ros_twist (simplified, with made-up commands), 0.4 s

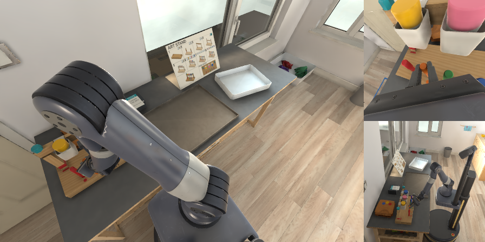R 445 331 138, 60 47 -65, 61 -79 0, 17. Base. Camera 4 116 784, 51 -31 -80, -52 -86 0

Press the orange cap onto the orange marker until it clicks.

twist: {linear: {x: -0.002, y: -0.001, z: -0.016}, angular: {x: 0.00, y: 0.00, z: 0.00}}
gripper: {position: 0.009}
cmd_vel: {linear: {x: 0.000, y: 0.000}, angular: {z: 0.000}}
